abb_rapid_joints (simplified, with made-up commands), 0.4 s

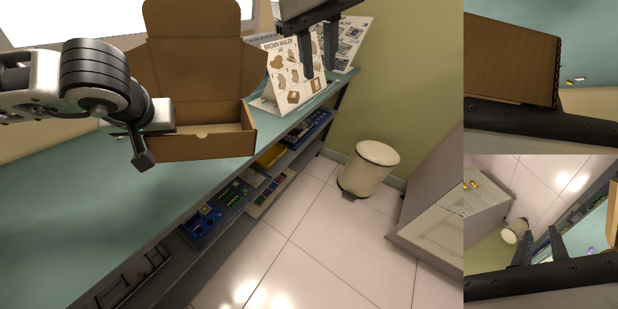R joints 133 9 -115 69 -63 106 -144, 479 -110 1041, 8 -36 -93, -19 91 -37, 26. L joints 98 54 -85 132 -117 95 -93, 439 204 901, 60 14 -79, -22 98 1, 9. Torso joints 254. Base. Head 6 41. Camera 124 8 1135, 75 8 -66, 10 -99 0
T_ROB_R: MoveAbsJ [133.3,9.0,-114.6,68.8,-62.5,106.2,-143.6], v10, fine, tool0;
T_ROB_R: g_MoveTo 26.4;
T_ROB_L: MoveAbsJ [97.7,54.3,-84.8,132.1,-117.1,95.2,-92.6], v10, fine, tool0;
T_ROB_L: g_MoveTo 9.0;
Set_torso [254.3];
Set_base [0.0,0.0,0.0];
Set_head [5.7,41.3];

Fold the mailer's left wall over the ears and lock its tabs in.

T_ROB_L: MoveAbsJ [97.7,54.4,-84.8,132.3,-117.2,95.1,-92.5], v400, fine, tool0;
T_ROB_L: g_MoveTo 0.0;
Set_base [0.0,0.0,-14.3];
Set_head [5.6,41.2];
